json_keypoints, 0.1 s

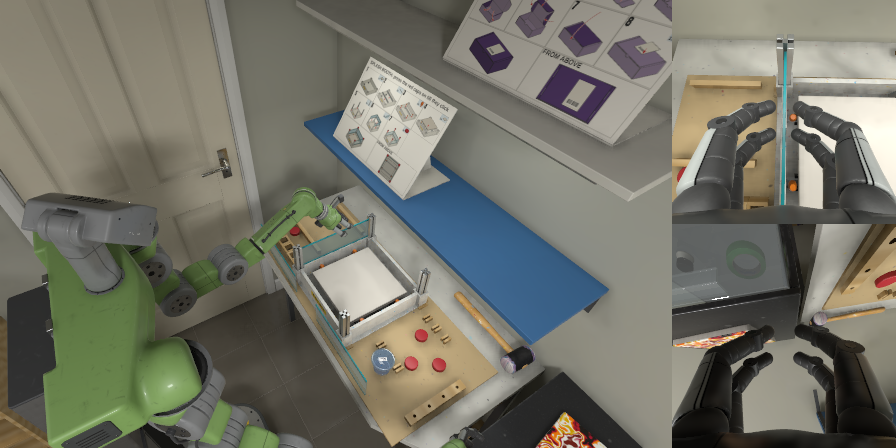R 632 -515 152, 80 3 -60, 6 99 12, 21, tips 18 -18 146, 18 20 146, -18 19 146, -18 -22 147. L 735 288 190, 64 1 -77, 0 -100 -1, 18, tips 18 17 147, 18 -17 147, -18 -17 146, -18 17 146. Base. Camera 169 -606 1240, 36 61 -70, 86 -51 0
{"right": {"points": [535.5, -518.3, 223.1, 630.7, -535.7, 149.2, 633.0, -494.6, 154.1], "thumb": [18.4, -17.6, 146.0], "index": [18.4, 19.8, 146.4], "middle": [-18.4, 18.8, 146.3], "ring": [-18.4, -21.9, 146.6]}, "left": {"points": [658.7, 286.9, 282.9, 735.1, 269.2, 190.1, 735.0, 307.3, 190.6], "thumb": [18.1, 17.1, 146.5], "index": [18.4, -17.0, 146.9], "middle": [-18.4, -17.1, 146.1], "ring": [-18.4, 16.8, 146.3]}, "base": [0.0, 0.0, 0.000]}

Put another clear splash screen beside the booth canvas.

{"right": {"points": [536.4, -496.7, 229.6, 615.8, -502.9, 137.8, 621.8, -466.9, 148.5], "thumb": [18.4, -16.4, 146.0], "index": [18.4, 16.3, 145.9], "middle": [-18.4, 15.6, 145.8], "ring": [-18.4, -18.0, 146.6]}, "left": {"points": [659.2, 287.1, 298.6, 735.5, 269.1, 205.7, 735.5, 307.4, 206.2], "index": [18.4, -17.0, 147.1], "middle": [-18.4, -17.1, 145.9], "ring": [-18.4, 17.5, 146.1]}, "base": [-0.1, 0.0, 0.000]}
